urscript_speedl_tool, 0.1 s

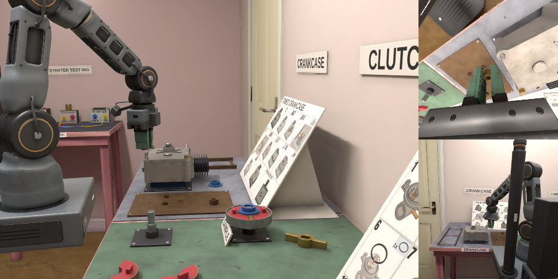R -192 212 1133, 0 100 -1, 30 1 95, 12. Base. Camera 354, 0 17 98, 100 2 0

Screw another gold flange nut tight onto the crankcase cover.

speedl(in_tool([-0.002, 0.071, 0.001, 0.03, -0.03, -1.41]), a=5)
rq_move(236)
set_base([0.000, 0.000, 0.00])
